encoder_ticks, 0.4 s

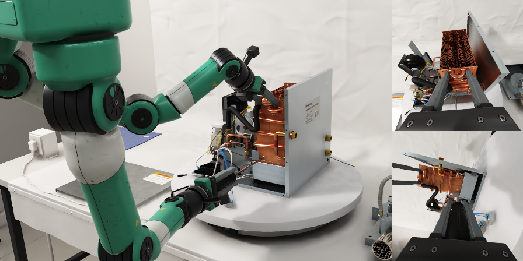R joints -33 6 80 -101 -19 4, 484 26 179, 97 26 0, 3 -13 -99, 27. L joints -25 59 64 148 78 33, 637 43 358, 79 21 -58, 26 -97 0, 42. Torso joints 291. Base. Camera -274 -864 689, 56 77 -30, 80 -60 -6
1671,2118,2958,898,1837,2093,27,1764,2718,2778,3728,2934,2427,42,291,0,0,2048

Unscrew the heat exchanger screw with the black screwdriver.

1672,2119,2957,887,1836,2799,0,1766,2720,2773,3728,2930,2427,33,291,0,0,2048
